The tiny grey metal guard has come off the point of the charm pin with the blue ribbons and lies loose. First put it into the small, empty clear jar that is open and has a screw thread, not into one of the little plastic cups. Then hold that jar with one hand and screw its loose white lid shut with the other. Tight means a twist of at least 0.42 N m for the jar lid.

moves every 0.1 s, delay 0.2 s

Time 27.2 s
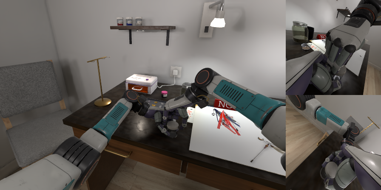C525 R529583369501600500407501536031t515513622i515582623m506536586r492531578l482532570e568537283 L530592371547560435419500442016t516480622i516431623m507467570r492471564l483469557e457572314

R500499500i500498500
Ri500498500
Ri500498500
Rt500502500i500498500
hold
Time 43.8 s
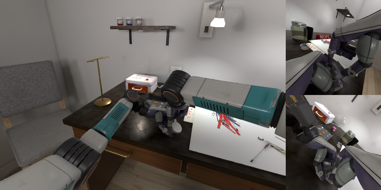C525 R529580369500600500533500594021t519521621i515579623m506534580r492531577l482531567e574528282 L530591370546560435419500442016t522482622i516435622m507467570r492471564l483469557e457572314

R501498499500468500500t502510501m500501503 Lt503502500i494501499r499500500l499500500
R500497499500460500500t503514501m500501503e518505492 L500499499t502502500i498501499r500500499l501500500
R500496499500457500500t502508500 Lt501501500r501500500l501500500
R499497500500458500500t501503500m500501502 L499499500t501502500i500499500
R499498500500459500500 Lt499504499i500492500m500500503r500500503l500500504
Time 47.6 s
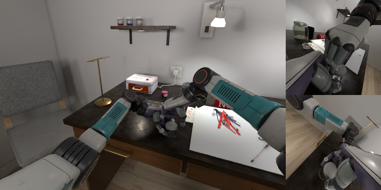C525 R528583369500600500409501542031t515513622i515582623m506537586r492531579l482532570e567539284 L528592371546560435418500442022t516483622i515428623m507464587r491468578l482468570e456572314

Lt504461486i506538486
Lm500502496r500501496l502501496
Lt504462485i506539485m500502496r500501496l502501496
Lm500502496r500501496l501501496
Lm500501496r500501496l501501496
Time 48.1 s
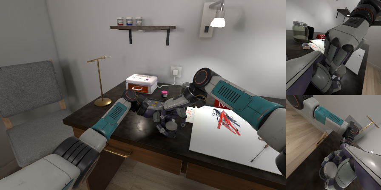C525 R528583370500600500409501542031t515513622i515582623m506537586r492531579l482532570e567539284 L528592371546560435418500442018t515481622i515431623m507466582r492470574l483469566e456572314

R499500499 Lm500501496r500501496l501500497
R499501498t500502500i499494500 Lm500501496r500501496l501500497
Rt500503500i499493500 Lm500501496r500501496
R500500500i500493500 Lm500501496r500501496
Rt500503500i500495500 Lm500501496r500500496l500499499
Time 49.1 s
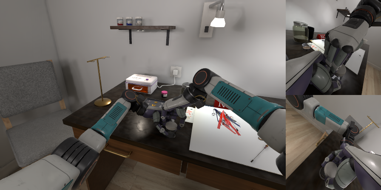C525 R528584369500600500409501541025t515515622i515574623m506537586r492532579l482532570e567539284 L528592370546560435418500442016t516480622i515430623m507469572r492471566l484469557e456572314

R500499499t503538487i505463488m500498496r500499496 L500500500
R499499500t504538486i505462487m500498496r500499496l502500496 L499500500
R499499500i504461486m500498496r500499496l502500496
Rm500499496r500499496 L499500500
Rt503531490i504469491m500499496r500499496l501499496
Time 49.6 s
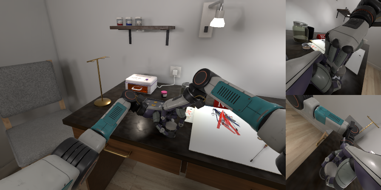C525 R527584369500600500409501541019t515518622i516572623m506534582r492530574l483531565e567539284 L528592371547560435419500442016t516480622i515430623m507468571r492471565l483469556e456572314

Ri505469491m500499496r500499496l500499496
Rt504534488i506465489m500499496r500499496 L501500499t502464485m500500499r500500498
R501499500501501500500t504538485i507461486m500499496r500499496l500500497
R501499500501506500500m500499496r500499496e512498497
R501499500500511500500t503530490i505469491m500499496r500500496l500501498
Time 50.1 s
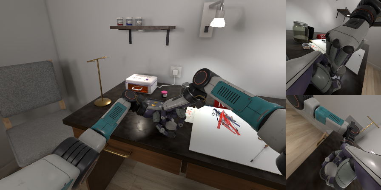C525 R528584369500600500409501541019t515518622i515572623m507532576r492529569l484530559e567539284 L528592371546560435418500442016t515480621i515430623m507468571r492471564l483469556e456572314

R500499500500514501500t502523494i503476495m500500496r500500496l500501498
R500499500500514501500t504527492i502472493
R499499499500508500500t504519496i498480496m500501498r500500497
R500499500t506519495
Rt507523493i502476494l501500501
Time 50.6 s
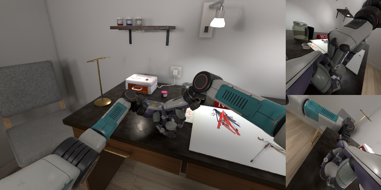C525 R528584369500600500419500559019t512519622i517573623m507532570r492528564l483531556e574539281 L528592370546560435418500442016t514479621i515430623m507468570r492471564l483469556e456572314

Rt508528492i503472493
Rt508531490i504468490 Lt506465486i507541484
R501499500t508535488i504465489 L500500500
R502499500t508538485i503461485
R502499500 L501500500
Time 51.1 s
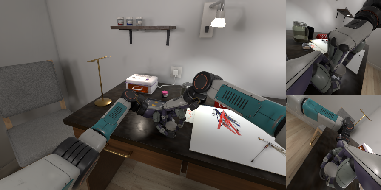C525 R528584369500600500419500559019t514518622i521572623m507532569r492528564l483531556e575539281 L528592370546560434418500442016t514480621i515430623m507468570r492471564l483469556e456572314

Rt509538485i503462486
hold
L498500500
hold
R501499500500503500500
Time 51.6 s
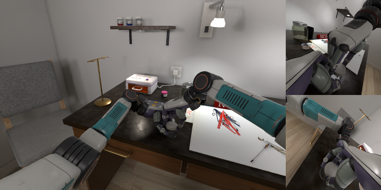C525 R528584369500600500419500559019t514518622i515571623m507532569r492528564l483531556e575539281 L529592370546560434418500443016t514479621i515429623m507468570r492471564l483469556e456572314

R501499500500508500500 L499500500
R501499500500512500500
R501499501500514500500
R502499501500512500500
Rt512538485 Lt507466487i506541484
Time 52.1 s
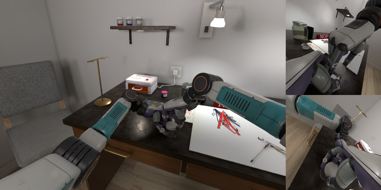C525 R528584369500600500426500567018t512519622i515571623m507532569r492528564l483531556e577539280 L528592370546560434418500443015t513479621i516429623m507468570r492471564l483469556e456572314

hold
hold
R501499500500507499500 Lt508466487
R502499501500512499500t513538485
R502499501500514500500e507492497 Lt509466487
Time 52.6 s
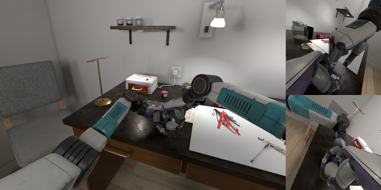C525 R528584369500600500432500573018t512519622i516571623m507532569r492528564l483531556e579539279 L528592370545560434418500443015t512478621i517429623m507468570r492471564l483469556e456572314

R502499500501513500500
R502499500501509500500t515539484i505463487 Lt511467488i505541484
R502499501500505500500
L499501501
R501499501 L498500501
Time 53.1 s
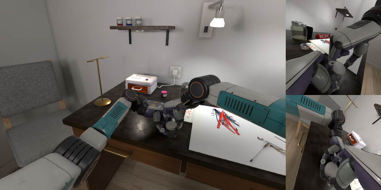C525 R528584369500600500445500583018t511519622i516571623m507532569r492528564l483531556e581536278 L528591370545560434417500444014t512478620i517429623m507468570r492471564l483469556e457571314

R500499499500500500500 L500499500500500500500
Rt517539484
Lt513466488
hold
hold
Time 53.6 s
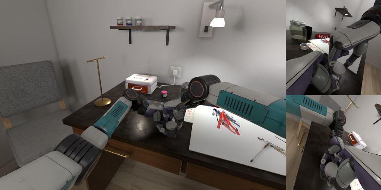C525 R528584369500600500444500583018t511519622i517571623m507532569r492528564l483531556e581536278 L528591370544560433416499445015t512478620i516429623m507468570r492471564l483469556e457570315

hold
R501499500500496500500t514530490i503471492 Lt510473492i504531491
R502499500500489500500t505511498i500490498r500500499 Lt503491498i500511498r500500499
R501500501500486500500t499500500i500501500r499500500l500500499 L500500500500497500500t500501500i499500500r500500501
R500500501500485500500t495500500r499500500l500500499 L499499500500497499500i494499500r499500500
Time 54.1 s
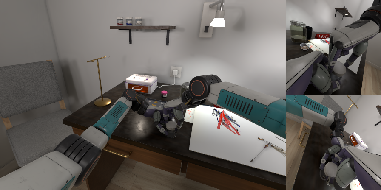C525 R528583369500600500439500579019t515518622i517571623m507532569r492528564l483531556e581536279 L528592370544560433417499445014t513478621i523429624m507468570r492471564l483469556e457570315

R500499500500488500500t498500500i499500500r500500499l500500501 L498500500t500502500r500500499
R500499499501492500500t499500500r501500500l500500501 L499500500i499501500r500500499
R500499499501495500500t500498499i500502500 L499499501t499503500i498499500
R500497500t500494499i500506500m500500505r500500503l500500502 Lt500507500i498495499m500499505r500500503l500501504
R500493500499499500500t502493500i500511500m500501511r499501506l500500508 L498498502t501509501i498490499m500498510r500501505l499500505
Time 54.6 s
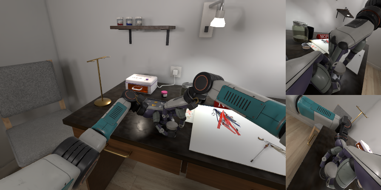C525 R528583370500600500423500564023t512516622i516575623m507532569r493528564l483531556e577539280 L528592371546560434418500443019t513481621i517426624m507468570r492471564l483469556e456572314

R500487499t502496501i499508500m500502513l500500510 L497498504t502510501i499489499m499498511r499498509l499500509
R501482498t502500501i499503500m500502510r499502509l499501510 L495496507t502507501i500491499m499498510r499498507l500500505
R504480496499502501500m500503507l499501505 L493494508i500495499m499498507r499498507l500499509
R509481491496506505500t501502500r499502505l499501504 L491491512r500499503l500500505
R514483485494509508500e524494489 L487488514501499501500m500498503r500499503
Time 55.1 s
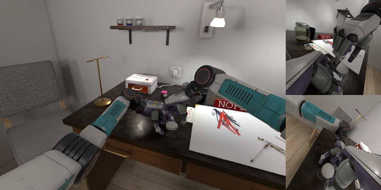C525 R529578369500600499422500563033t514511622i515584623m507534583r492530574l482531565e576537280 L526591373546560434418500443038t514492622i515413623m506466582r492470573l482469564e457570315

R517485482493511510500m500501502r500501502l500500504 L480481508501496501500m500499502r500499502l500499502
R518485481492511510500 L472474501502493502500l500499502
R518487482492511510500l501500502 L465470495503490503500
R519487482492511510500 L464466490504489503500
R519486481492511511500 L463464487504489503500l500499501
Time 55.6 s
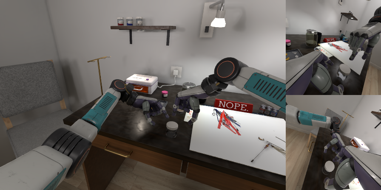C525 R537569361483598489435497576032t515512622i515583623m507536587r491531578l482532570e588534274 L516581377549562440423500436040t515493622i515412622m506464587r492469578l482468570e451567317

R519486481492510510500 L465466489503489503500
R518487481492510510500 L478479493502493502500
R517486481493511510500e523498479 L492493497
R518487482492511510500 L499500499
R517487483493510509500
